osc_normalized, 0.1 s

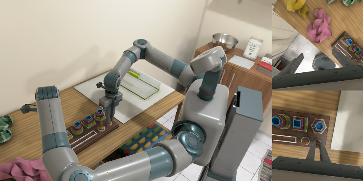R 506 -53 61, 0 0 -100, -38 -92 0, 16. L 553 369 226, -1 0 -100, 48 -88 0, 128. Base. Camera 86 917 1023, 23 -78 -58, -93 -36 11

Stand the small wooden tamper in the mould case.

[-0.004, -0.003, 0.001, 0.000, 0.000, 0.000, 0.59, 0.000, 0.000, 0.000, 0.000, 0.000, 0.000, -1.00, 0.000, 0.000, 0.000]
